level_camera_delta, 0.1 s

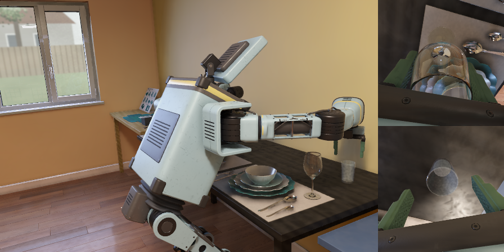R 675 435 1275, 1 100 1, 83 0 -56, 90. L 236 382 1620, 0 100 0, -90 0 -44, 70. Base. Camera 566, -1 21 98, 100 7 0

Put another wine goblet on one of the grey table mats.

R500509498501501499500 L502511499500500500491 B500500500
